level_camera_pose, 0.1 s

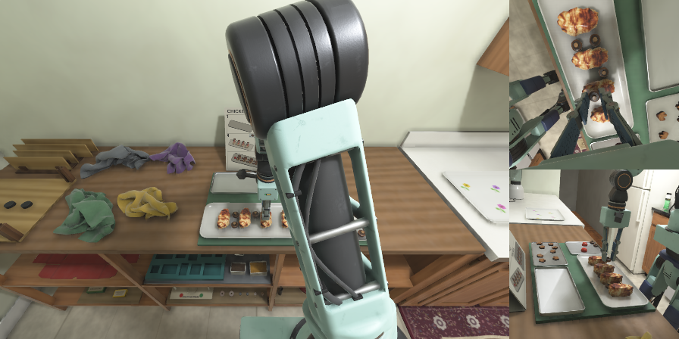R 39 594 418, 1 100 1, 0 -1 100, 24. Base. Camera 1569, 0 68 73, 100 0 0
R510649355501600501500499600024 B500500500

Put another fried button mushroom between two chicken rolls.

R502651352500600500500500600022
